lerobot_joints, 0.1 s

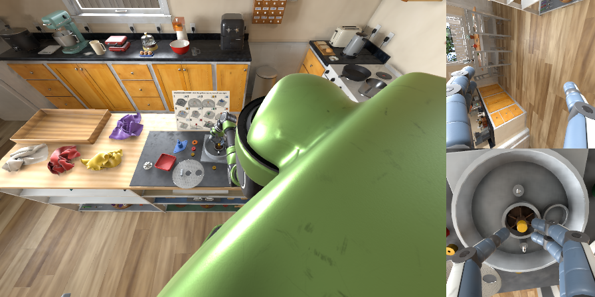R joints 46 15 80 37 -88 102, 464 -537 89, -4 -2 -100, -84 -54 4, 31, tips 0 -25 145, 12 24 147, -12 23 147. L joints 30 -18 140 0 -107 0, 408 408 267, 71 41 -57, -49 -28 -82, 126, tips 0 75 145, 12 -74 147, -12 -74 147. Torso joints 768. Base. Head -54 56. Camera 75 -59 922, 33 -45 -83, -81 -59 0
{"right_j1.pos": 46.4, "right_j2.pos": 15.4, "right_j3.pos": 80.3, "right_j4.pos": 36.7, "right_j5.pos": -87.9, "right_j6.pos": 102.2, "right_grip.pos": 25, "right_thumb_x.pos": 0.0, "right_thumb_y.pos": -24.7, "right_thumb_z.pos": 145.3, "right_index_x.pos": 11.5, "right_index_y.pos": 24.2, "right_index_z.pos": 146.7, "right_middle_x.pos": -11.5, "right_middle_y.pos": 23.0, "right_middle_z.pos": 147.0, "left_j1.pos": 29.8, "left_j2.pos": -17.5, "left_j3.pos": 139.8, "left_j4.pos": -0.1, "left_j5.pos": -106.9, "left_j6.pos": 0.2, "left_grip.pos": 100, "left_thumb_x.pos": 0.0, "left_thumb_y.pos": 75.2, "left_thumb_z.pos": 145.4, "left_index_x.pos": 11.5, "left_index_y.pos": -74.1, "left_index_z.pos": 146.5, "left_middle_x.pos": -11.5, "left_middle_y.pos": -74.1, "left_middle_z.pos": 146.5, "t1.pos": 768.3, "forward.pos": 0.0, "left.pos": 0.0, "turn_left.pos": 0.0, "pan.pos": -53.8, "tilt.pos": 55.8}

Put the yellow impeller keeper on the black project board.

{"right_j1.pos": 46.3, "right_j2.pos": 15.5, "right_j3.pos": 78.0, "right_j4.pos": 36.8, "right_j5.pos": -85.9, "right_j6.pos": 100.8, "right_grip.pos": 22, "right_thumb_x.pos": 0.0, "right_thumb_y.pos": -23.7, "right_thumb_z.pos": 145.3, "right_index_x.pos": 11.5, "right_index_y.pos": 23.3, "right_index_z.pos": 146.7, "right_middle_x.pos": -11.5, "right_middle_y.pos": 20.2, "right_middle_z.pos": 147.0, "left_j1.pos": 29.8, "left_j2.pos": -17.5, "left_j3.pos": 139.8, "left_j4.pos": -0.1, "left_j5.pos": -106.9, "left_j6.pos": 0.2, "left_grip.pos": 100, "left_thumb_x.pos": 0.0, "left_thumb_y.pos": 75.2, "left_thumb_z.pos": 145.4, "left_index_x.pos": 11.5, "left_index_y.pos": -74.1, "left_index_z.pos": 146.5, "left_middle_x.pos": -11.5, "left_middle_y.pos": -74.1, "left_middle_z.pos": 146.5, "t1.pos": 768.3, "forward.pos": 0.0, "left.pos": 0.0, "turn_left.pos": 0.0, "pan.pos": -53.7, "tilt.pos": 55.8}
